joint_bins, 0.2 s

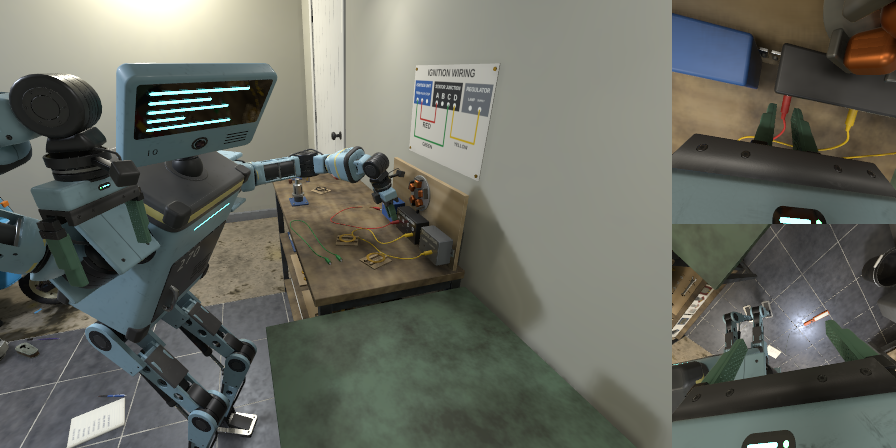R joints 63 135 7 123 -32 101 -152, 240 -360 332, 0 0 -100, 0 -100 0, 110. L joints 117 56 -79 85 71 -86 55, 628 423 79, 31 15 -94, 45 -89 0, 22. Torso joints 362. Base. Camera 647 -702 575, -18 88 -43, 98 20 -1

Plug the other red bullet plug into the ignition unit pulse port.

128 128 128 128 128 128 128 255 132 146 130 141 137 127 107 51 128 128 128 128
